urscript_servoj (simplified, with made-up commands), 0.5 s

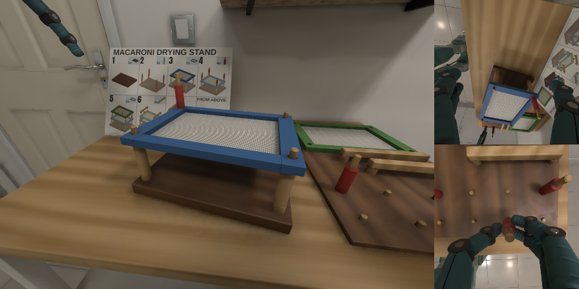R joints 43 95 -45 129 -106 65 -38, 385 -358 91, 28 1 -96, 0 -100 -1, 11, tips 0 -14 146, 12 15 147, -12 15 147. L joints 70 79 -37 96 -75 100 43, 455 323 254, 2 -24 -97, 100 10 0, 126, tips 0 75 145, 12 -74 147, -12 -74 147. Torso joints 480. Base. Head 7 29. Camera 198 11 241, 87 10 -48, 12 -99 0
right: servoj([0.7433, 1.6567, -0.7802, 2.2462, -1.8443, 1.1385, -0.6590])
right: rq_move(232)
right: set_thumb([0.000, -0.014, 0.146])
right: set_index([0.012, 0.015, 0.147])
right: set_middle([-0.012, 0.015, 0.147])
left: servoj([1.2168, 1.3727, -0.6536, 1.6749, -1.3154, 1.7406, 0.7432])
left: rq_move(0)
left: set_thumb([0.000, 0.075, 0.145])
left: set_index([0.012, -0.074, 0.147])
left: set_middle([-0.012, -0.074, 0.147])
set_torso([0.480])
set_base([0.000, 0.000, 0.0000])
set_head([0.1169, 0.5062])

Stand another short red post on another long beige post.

right: servoj([0.9851, 1.5626, -0.7389, 2.2990, -1.7061, 1.3871, -0.5935])
right: rq_move(255)
right: set_thumb([0.000, -0.008, 0.144])
right: set_index([0.012, 0.011, 0.146])
right: set_middle([-0.012, 0.010, 0.146])
left: servoj([1.2175, 1.3709, -0.6545, 1.6727, -1.3165, 1.7411, 0.7426])
set_base([0.000, 0.000, -0.0003])
set_head([0.1144, 0.5039])
